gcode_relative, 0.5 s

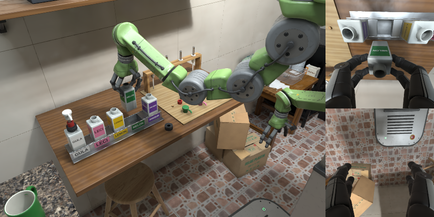R 251 -187 713, 0 0 -100, 0 100 0, 126, tips 18 -74 147, 18 74 147, -18 74 147, -18 -74 147. L 586 457 1070, 21 1 -98, -8 100 -1, 45, tips 18 31 146, 18 -31 146, -18 -30 146, -18 31 146. Base. Camera -244 773 1584, 70 -41 -58, -53 -85 -3

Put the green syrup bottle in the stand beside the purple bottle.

T2 G91 G1 X-58.4 Y10.7 Z-6.6 A0.0 B0.0 C0.0 S30.5
